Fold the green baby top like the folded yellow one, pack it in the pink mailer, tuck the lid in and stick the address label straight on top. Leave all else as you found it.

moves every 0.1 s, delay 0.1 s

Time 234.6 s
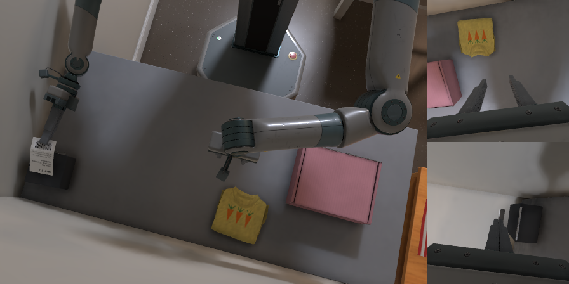C579 R366774300465511407504599510000e410746443 L512761288500600497403500524060e596698307

R520475507e478474509
R524479508e484480508
R528485508e491487507
R532490508e496494505
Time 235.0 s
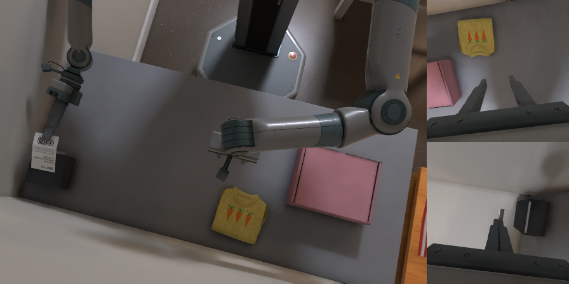C579 R372767302465511407504599510000e402736447 L512761288500600497403500524060e596698307

R539494507499501500500
R546496507
R554497507
R561497506500501500500
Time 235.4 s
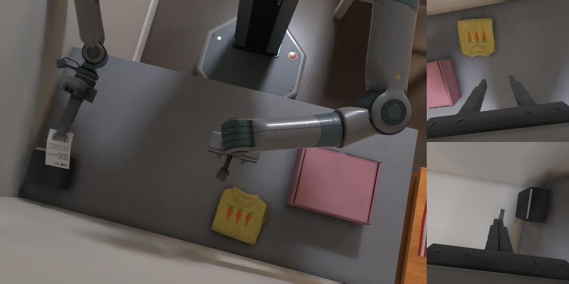C579 R385765305464510407504599510000e401735449 L512761288500600497403501524060e596698307

R567497506500501500500
R570497506
R571497506500501500500
R572498506500501500500
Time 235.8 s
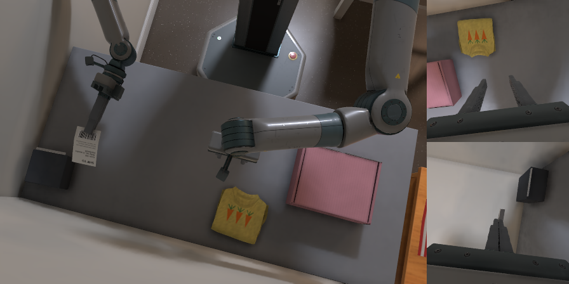C579 R407764307463511408504599510000e405740449 L512761288500600497403500524060e596698307

R572498505
R570498505499501501500
R566498504499501501500
R561499504500501500500
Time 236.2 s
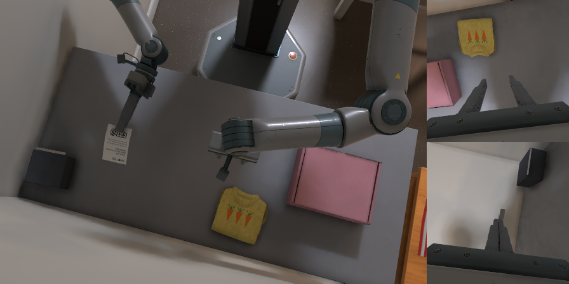C579 R430764308461511408504599510000e415751446 L512761288500600497403500524060e596698307

R555499504500501500500
R550498504
R547499504
R545499504
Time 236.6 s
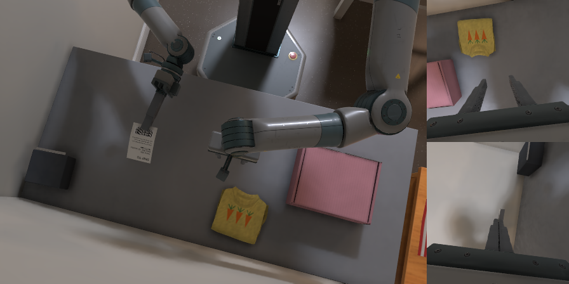C579 R448764309460511409504599510000e428761442 L512761288500600497403500524060e596698307

R544500504
R542500504e530515490
R541499503e529514490
R540499503e529513490
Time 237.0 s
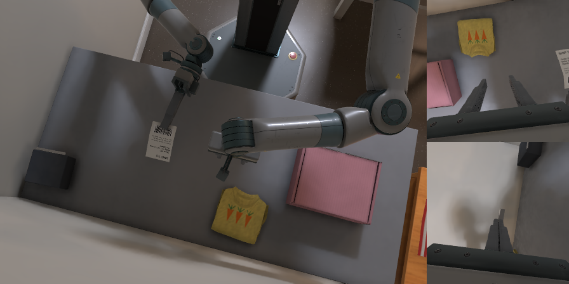C579 R463764311460511409504599510000e438767440 L512761288500600497403500524060e596698307

R538500503e530512491
R537500503e529511493
R535501503e528510493
R534500503e527509493
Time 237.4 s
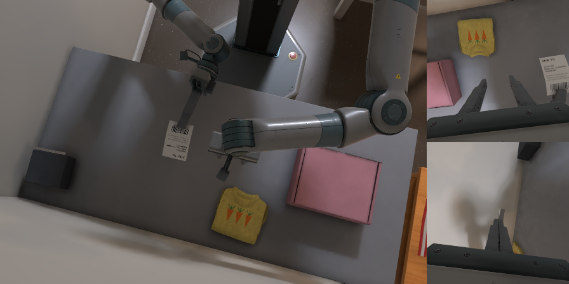C579 R475764311460510409504599510000e448771438 L512761288500600497403500524060e596698307

R532501503
R530501502
R523501502
R513500501
